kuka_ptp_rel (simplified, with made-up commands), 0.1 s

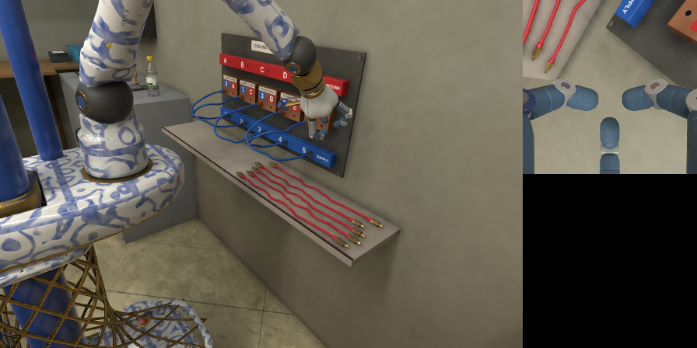R joints 73 26 43 113 34 21 -75, 548 -230 1052, 65 10 -75, 75 9 66, 24, tips 0 -20 133, 18 10 132, -18 10 133. Torso joints 575. Base. Camera -92 -741 1314, 56 69 -46, 79 -61 4

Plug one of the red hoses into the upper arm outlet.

PTP_REL {A1 -1.39, A2 -0.40, A3 -1.60, A4 -0.88, A5 -2.98, A6 1.28, A7 -0.49}
GRIP(24.5)
